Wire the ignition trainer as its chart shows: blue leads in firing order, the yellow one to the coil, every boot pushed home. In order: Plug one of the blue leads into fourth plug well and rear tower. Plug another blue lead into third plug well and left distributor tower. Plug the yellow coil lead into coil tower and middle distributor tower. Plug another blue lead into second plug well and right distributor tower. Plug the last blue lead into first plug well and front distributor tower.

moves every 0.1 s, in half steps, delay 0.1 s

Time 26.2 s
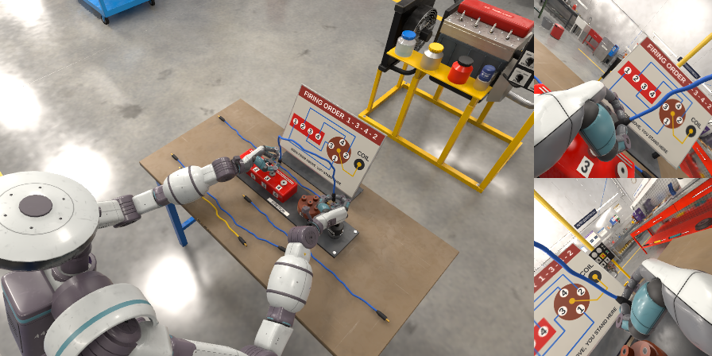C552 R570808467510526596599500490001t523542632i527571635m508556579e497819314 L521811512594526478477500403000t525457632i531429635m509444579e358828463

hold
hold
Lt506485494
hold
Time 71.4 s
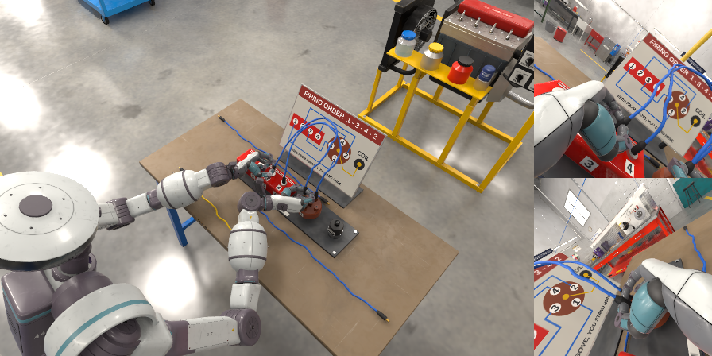C552 R544814478562528574577500436001t526543633i530571635m509556579e481825346 L515816508592532479478500402001t526458633i527429635m509444579e351830461

hold
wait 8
Rt504516492
hold
hold
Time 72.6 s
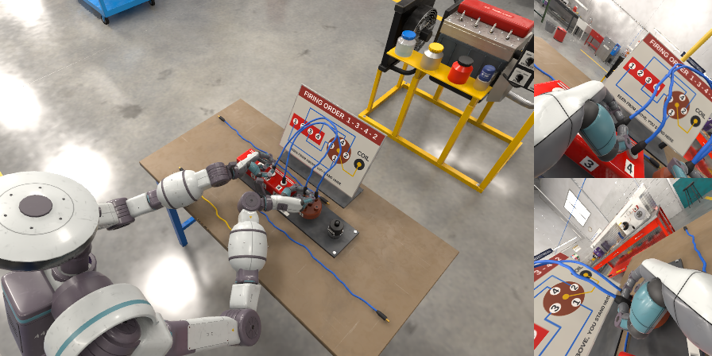C552 R544814478562528574577500436001t526543633i530571635m509556579e481825346 L515816508592532479478500402001t526458633i527429635m509444579e351830461

hold
hold
hold
hold
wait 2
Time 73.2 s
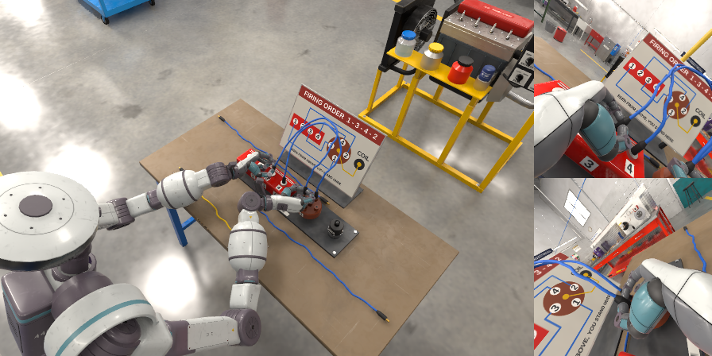C552 R544814478562528574577500436001t526542633i530571635m509556579e481825346 L515816508592532479478500402001t526458633i527429635m509444579e351830461

hold
Lt500485493
hold
hold
hold
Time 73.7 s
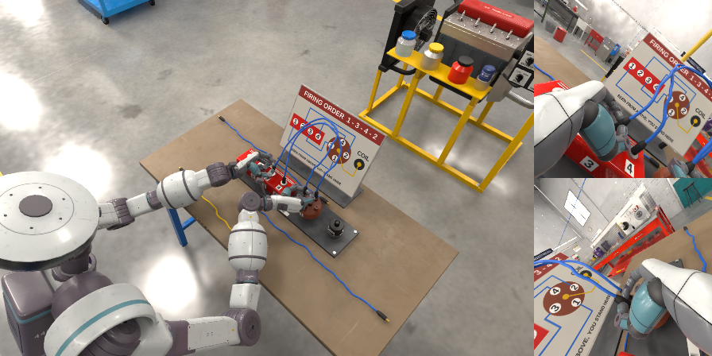C552 R544814478562528574577500436001t526542633i530571635m509556579e481825346 L515816508592532479478500402001t524458633i527429635m509444579e351830461

hold
hold
hold
hold
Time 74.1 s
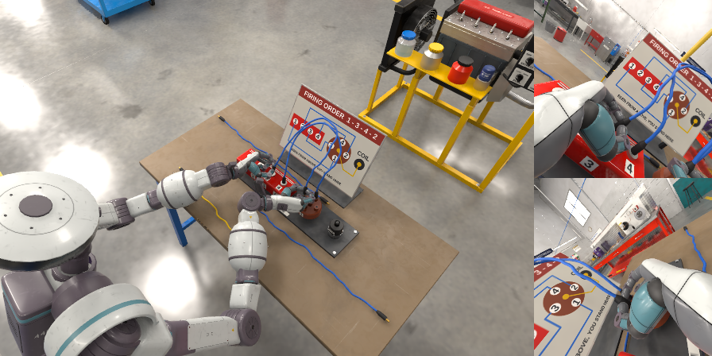C552 R544814478562528574577500436001t526542633i530571635m509556579e481825346 L515816508592532479478500402001t524458633i527429635m509444579e351830461

hold
hold
hold
hold
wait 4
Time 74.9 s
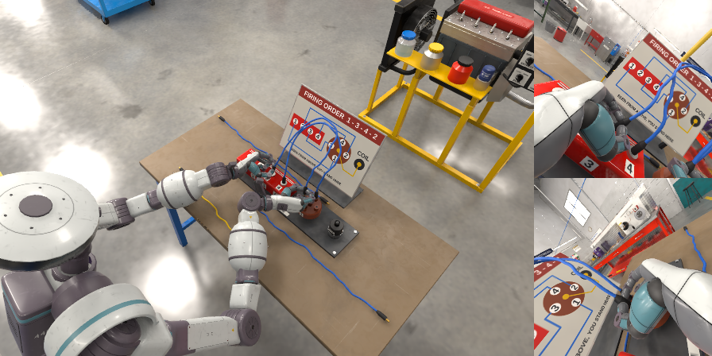C552 R544814478562528574577500436001t526542633i530571635m509556579e481825346 L515816508592532479478500402001t524458633i527429635m509444579e351830461

hold
hold
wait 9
Lt503485493
hold
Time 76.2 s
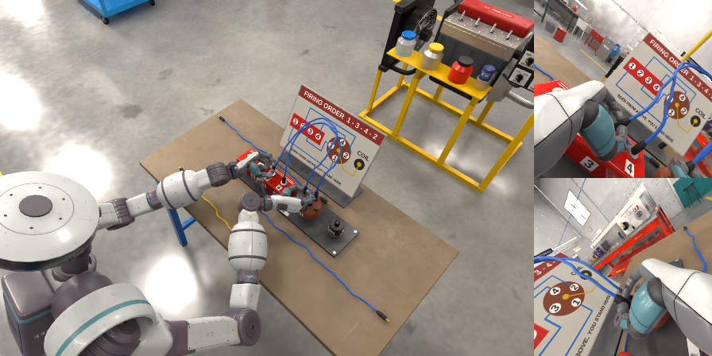C552 R544814478562528574577500436001t527542633i530571635m509556579e481825346 L515816508592532479478500402001t523458633i527429635m509444579e351830461

hold
hold
hold
hold
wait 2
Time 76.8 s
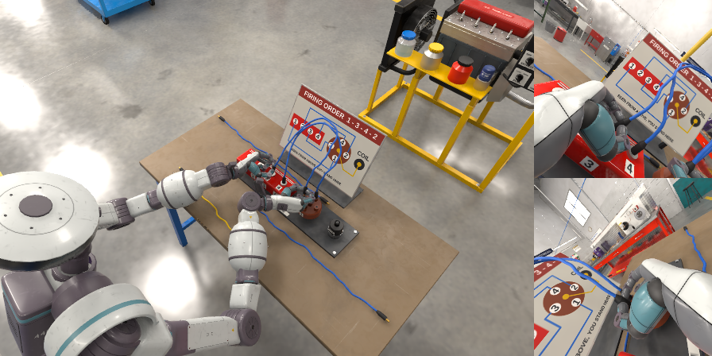C552 R544814478562528574577500436001t527542633i530571635m509556579e481825346 L515816508592532479478500402001t524458633i527429635m509444579e351830461

hold
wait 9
R502504496 L503502499
R501508494 L504504497
R501512494499500502500 L504506497
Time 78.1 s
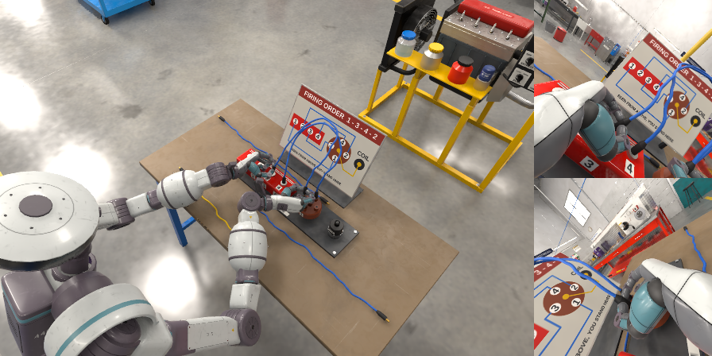C552 R544814478562528574577500436001t527542633i530571635m509556579e481826346 L515816508592532479478500402001t524458633i527429635m509444579e351830461

R501510498 L503506499
R502508501 L501506503
R502506501 L501506503
R499504502 L500504500
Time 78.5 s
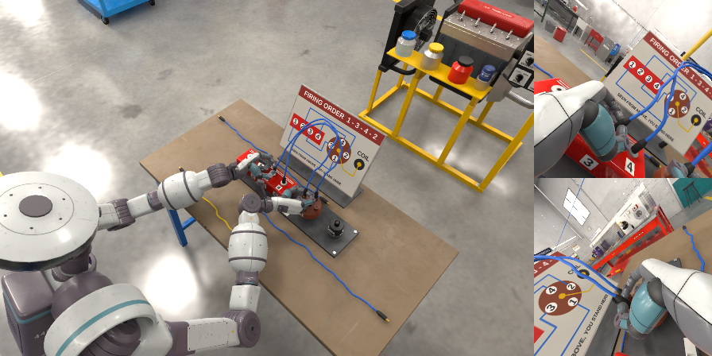C552 R545816477561529574577500436001t527542633i530571635m509556579e481826345 L515818507592532479478500402001t524458633i527429635m509444579e352831461

R495504504 L501504494
R498504504 L500504496
R502502501 L502504501
R501504498493500505500 L500504504500502504500
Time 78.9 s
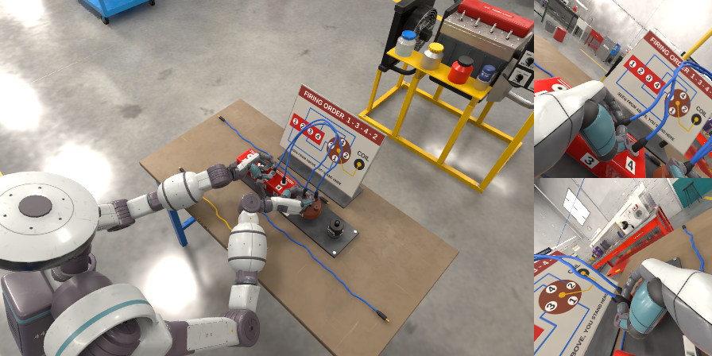C552 R544816478561529574577500436001t527542633i530571635m509556579e480826346 L515818507592532479478500402001t524458633i527429635m509444579e352831460

R499504497486500511500 L498506504500500509500
R499504497479500519500e508488515 L495506504502500514500
R500506496475502523500 L494508504503500517500
R500504496472502524500 L493508505504500518500
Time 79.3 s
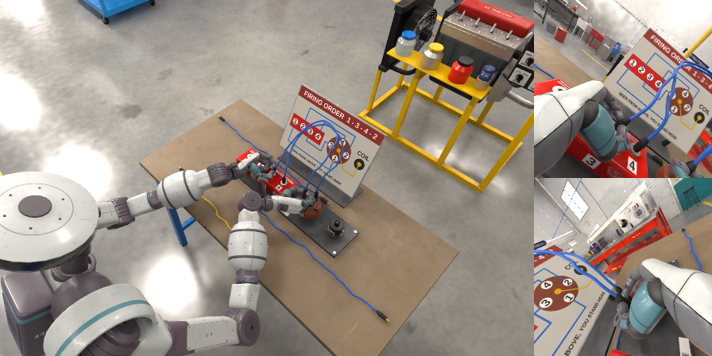C552 R544817477559538571577500436001t527542633i530571635m509556579e481825347 L515818507591537479478500403001t524458633i527429635m509444579e352829462

R499504497470500523500 L493508505504500518500
R496504498475500519500 L493506505503500515500
R498504499481500515500e509484518 L494506504503500513500
hold
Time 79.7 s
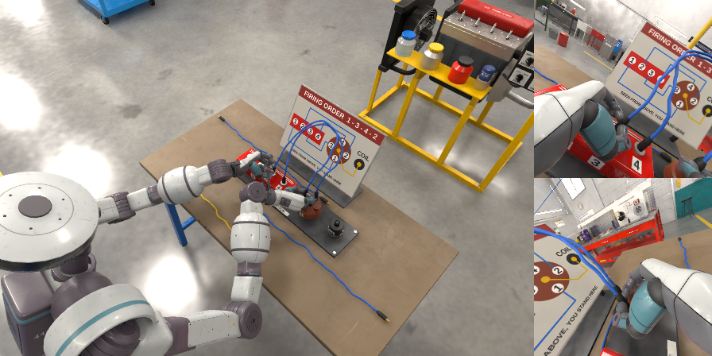C552 R544818476552558562577500436001t529542633i530571635m509556579e482822352 L514819508586547480478500403001t525458633i527429635m509444579e352826467

hold
hold
hold
hold
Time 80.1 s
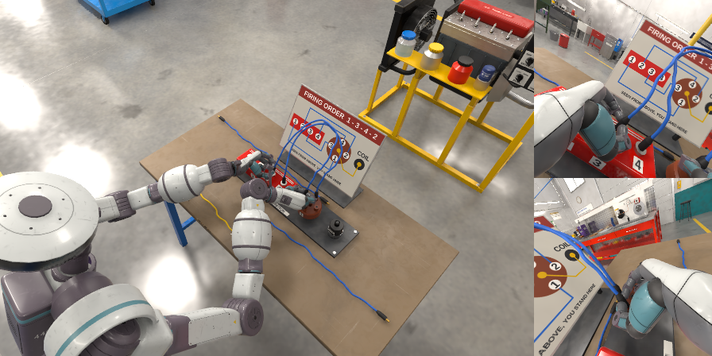C552 R544818476550562560577500436001t529542633i530571635m509556579e483820354 L514819508585549481478500403001t525458633i527429635m509444579e353825467

hold
hold
hold
hold
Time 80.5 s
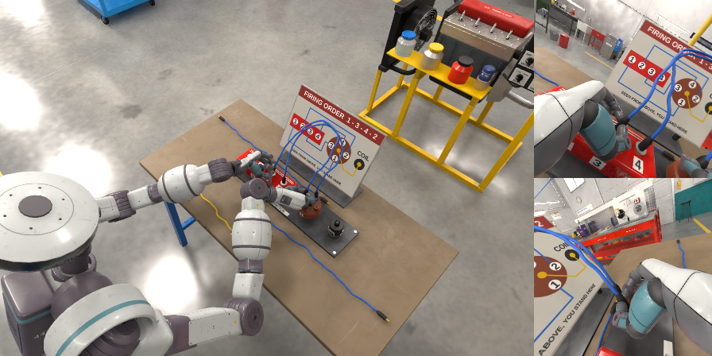C552 R544818476550562560577500436001t529542633i530571635m509556579e483820354 L514819508585549481478500403001t525458633i527429635m509444579e353825467

R491508495 L489510503
R488512494t499517492i500485492 L484514505
R488520494 L485520503
R492522498 L490522502
R493528501 L493528501
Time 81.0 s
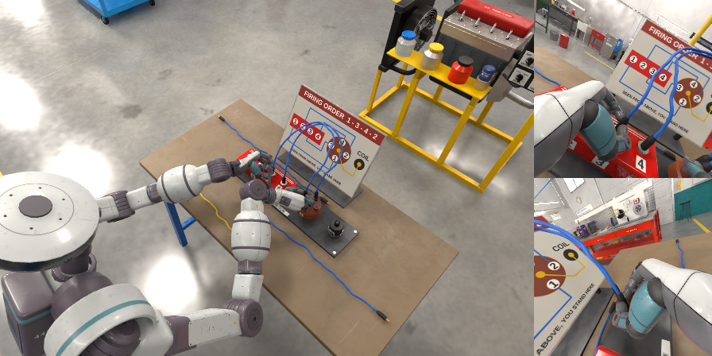C552 R543818475550562560576500436001t530542634i527572635m509556579e483821353 L513820508585549481477501403001t526458633i527428635m509444579e351825467

R495532502t496517491 L495530502
R498534504 L497532501t500484491i503516491
R498538504 L497536501
R499532502
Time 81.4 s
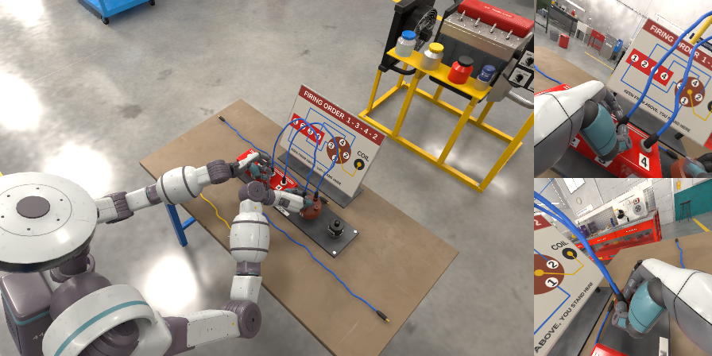C552 R543821475551562560577500436001t530542634i527572635m509556579e482822352 L512822508585549481477501403001t528458633i529428635m509444579e351826466

hold
R501524503 L503514504e497498505
R501514503 L504506502
R503506504 L504496502
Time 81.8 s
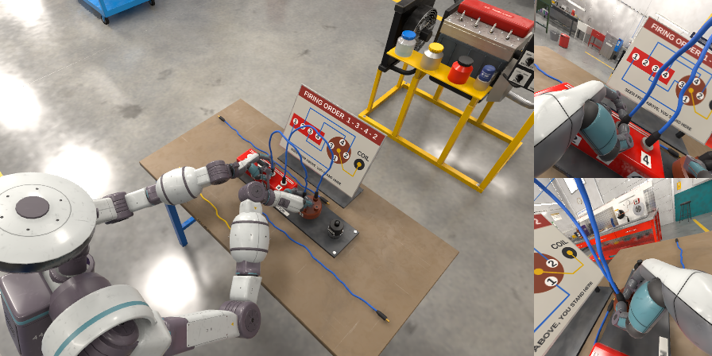C552 R542821475551562560577499436001t531542634i527572635m508556578e481822352 L512823508585550481477500403001t529458633i535429635m509444579e351826467

R503498504e506494501 L504490502
R503496504 L504488502
hold
Lt500483492i496513492
